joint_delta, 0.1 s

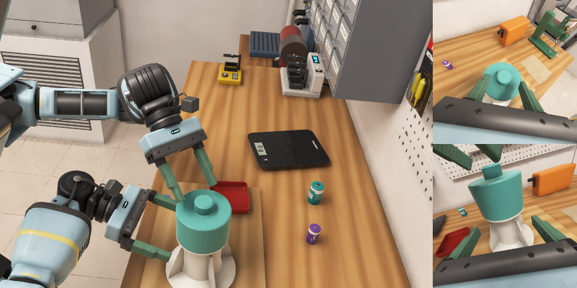R joints 115 7 -90 106 9 -97 -89, 588 53 116, 96 3 -26, 3 -100 0, 110. L joints 112 26 -48 97 -114 84 21, 626 69 234, 58 -48 -65, -64 -77 0, 62. Torso joints 352. Base. Camera 753 -423 729, -15 78 -61, 97 23 5

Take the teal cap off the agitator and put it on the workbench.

R497501498452495550494500 L496490493484490488494500 B500500500
